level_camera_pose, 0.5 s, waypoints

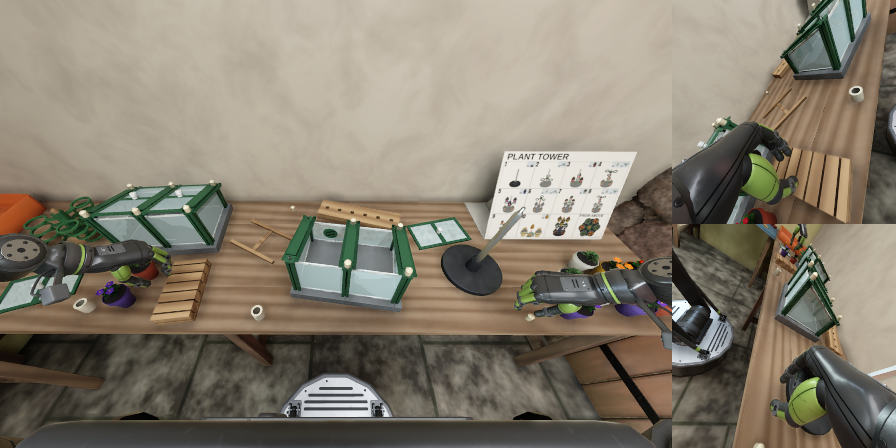R 465 541 200, -1 100 0, -93 -1 36, 15, tips 15 26 125, 15 68 126, 6 44 74, -10 40 66, -21 39 59. L -451 506 269, 0 100 0, -65 0 -76, 29, tips 15 -25 124, 24 -69 126, 6 -69 125, -10 -40 66, -21 -39 60. Base. Head 0 49. Camera 649, 0 75 66, 100 0 0
R616635300499600500407499536015t500500500i500500500m500500500r500500500l500500500 L387627317500600500435500424029t500500500i500500500m500500500r500500500l500500500 B500500500 E500500

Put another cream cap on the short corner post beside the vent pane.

R635648304499600501408499539015m500499499r500501500 Lr500501500
